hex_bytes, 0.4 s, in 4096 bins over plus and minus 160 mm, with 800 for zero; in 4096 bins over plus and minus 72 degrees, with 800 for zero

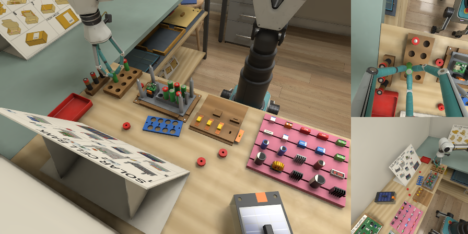R -275 522 625, 0 100 0, 68 0 -73, 14, tips 0 -15 198, 11 7 199, -11 6 199. Base. Camera 1409, -5 79 61, 100 7 0

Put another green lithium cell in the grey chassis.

7FE802768800800800FF58008127FB7F97EC7F28167F27F8800800800
